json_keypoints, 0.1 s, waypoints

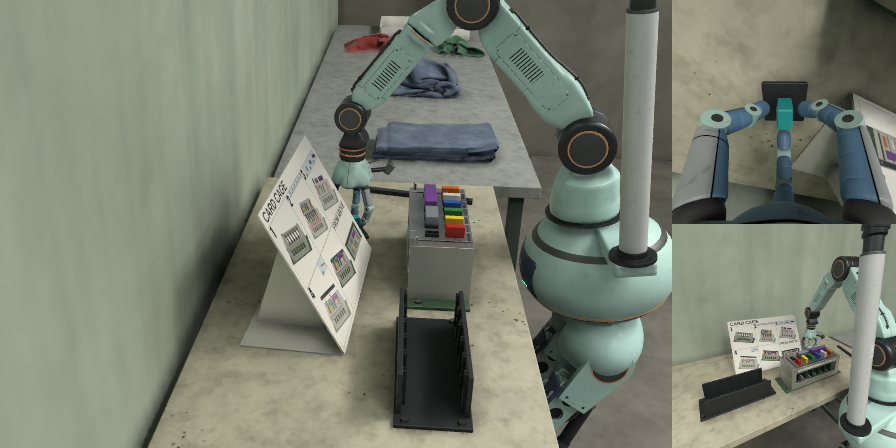R 469 -52 904, 0 0 -100, 17 99 0, 38, tips 0 -27 147, 23 13 146, -23 13 146. Base. Camera 378 1618 1668, 7 -90 -42, -100 -8 1
{"arm": {"points": [469.5, -51.7, 1023.6, 463.9, -80.6, 903.7, 473.9, -23.5, 903.5], "thumb": [0.0, -27.4, 147.0], "index": [23.0, 13.4, 146.3], "middle": [-23.2, 13.4, 146.1]}, "base": [0.0, 0.0, 0.000]}

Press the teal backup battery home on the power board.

{"arm": {"points": [469.6, -51.6, 1023.6, 464.3, -79.7, 903.7, 474.1, -24.3, 903.4], "thumb": [0.0, -23.9, 146.5], "index": [20.7, 12.0, 146.4], "middle": [-21.3, 12.5, 146.2]}, "base": [0.2, -0.4, 0.000]}
